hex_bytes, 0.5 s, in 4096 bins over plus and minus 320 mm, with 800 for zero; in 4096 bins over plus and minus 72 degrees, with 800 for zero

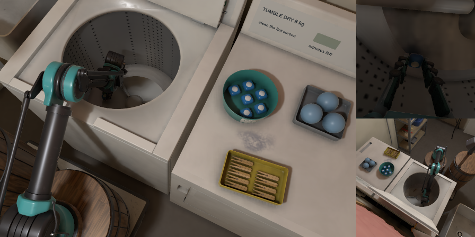R -327 1369 665, -31 93 -22, 46 -6 -89, 30. Camera 1410, 3 93 37, 100 -3 0

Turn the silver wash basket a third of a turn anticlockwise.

8007FF70F800800800BFB
